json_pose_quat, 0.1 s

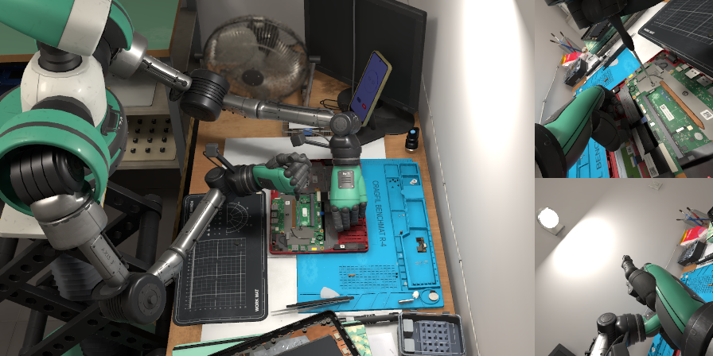R 506 4 219, 84 42 35, 39 -91 16, 0, tips 54 100 77, 23 46 56, 5 45 53, -12 42 46, -29 41 44. L 555 -10 10, 0 1 -100, 6 100 1, 1, tips 18 -35 106, 18 -59 108, 6 -43 74, -10 -40 66, -22 -39 60. Base. Camera 439 -1183 1246, -2 73 -68, 100 -3 -6
{"right": {"position": [0.506, 0.004, 0.219], "rotation": [0.120, -0.541, -0.181, -0.813], "gripper": 0.000, "thumb": [0.054, 0.100, 0.077], "index": [0.023, 0.046, 0.056], "middle": [0.005, 0.045, 0.053], "ring": [-0.012, 0.042, 0.046], "little": [-0.029, 0.041, 0.044]}, "left": {"position": [0.555, -0.010, 0.010], "rotation": [0.002, -0.030, -1.000, -0.006], "gripper": 0.001, "thumb": [0.018, -0.035, 0.106], "index": [0.018, -0.059, 0.108], "middle": [0.006, -0.043, 0.074], "ring": [-0.010, -0.040, 0.066], "little": [-0.022, -0.039, 0.060]}, "base": [0.000, 0.000, 0.000]}

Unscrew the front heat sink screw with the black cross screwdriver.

{"right": {"position": [0.500, 0.010, 0.216], "rotation": [0.196, -0.521, -0.226, -0.799], "thumb": [0.055, 0.100, 0.077], "index": [0.023, 0.048, 0.055], "middle": [0.005, 0.047, 0.052], "ring": [-0.013, 0.043, 0.045], "little": [-0.029, 0.042, 0.044]}, "left": {"position": [0.555, -0.009, 0.004], "rotation": [0.004, -0.029, -1.000, -0.010], "gripper": 0.003, "thumb": [0.017, -0.035, 0.106], "index": [0.016, -0.063, 0.111], "little": [-0.021, -0.039, 0.060]}}
